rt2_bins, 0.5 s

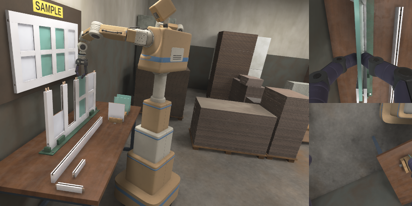R 171 -497 1293, 0 0 -100, 0 100 0, 126, tips 0 -74 146, 0 74 147. L 497 392 1118, 6 1 -100, -85 -52 -5, 0, tips 0 6 145, 0 -8 146. Base. Camera -842 1323 1453, 53 -79 -30, -81 -58 11

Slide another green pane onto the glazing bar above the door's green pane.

0 128 128 128 128 128 128 0 128 128 128 128 128 128 128 127 125 128 128 128 255 128 128 128 128 128 128 128 128 128
